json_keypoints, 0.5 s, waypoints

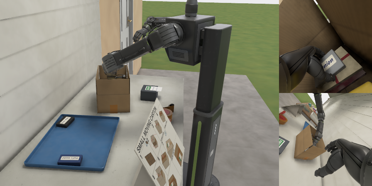R 557 -233 353, 14 35 -93, -11 94 33, 70, tips 13 -2 104, 17 80 105, 4 81 105, -10 82 102, -23 82 89. L 551 67 70, -1 0 -100, -67 75 0, 60, tips 13 -2 105, 18 -75 105, 4 -75 105, -11 -75 102, -24 -72 91. Base. Camera -535 1272 746, 54 -75 -40, -81 -59 1
{"right": {"points": [540.3, -274.6, 464.7, 562.2, -274.9, 338.5, 552.4, -190.9, 368.5], "thumb": [12.5, -2.0, 104.2], "index": [17.4, 80.1, 105.3], "middle": [3.6, 80.6, 105.1], "ring": [-10.0, 81.5, 102.1], "little": [-23.1, 81.5, 89.1]}, "left": {"points": [551.5, 67.1, 190.0, 524.1, 97.0, 70.1, 577.4, 37.3, 69.8], "thumb": [12.6, -2.3, 104.5], "index": [17.7, -74.6, 105.3], "middle": [3.6, -75.0, 105.2], "ring": [-10.9, -75.0, 102.1], "little": [-23.7, -72.1, 91.3]}, "base": [0.0, 0.0, 0.000]}

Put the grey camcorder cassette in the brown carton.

{"right": {"points": [541.5, -274.0, 465.1, 562.5, -274.5, 338.6, 552.8, -189.9, 369.0], "thumb": [12.4, -2.3, 103.9], "index": [17.6, 80.3, 104.9], "middle": [3.6, 80.4, 105.1], "ring": [-10.5, 82.1, 102.3], "little": [-23.4, 82.2, 88.7]}, "left": {"points": [551.9, 66.5, 189.5, 522.6, 98.6, 69.7, 580.0, 34.4, 69.3], "thumb": [12.6, 1.6, 104.3], "index": [17.7, -78.3, 105.3], "middle": [3.6, -78.5, 105.4], "ring": [-11.0, -78.3, 102.1], "little": [-24.2, -74.4, 91.2]}, "base": [-0.3, 0.5, 0.000]}
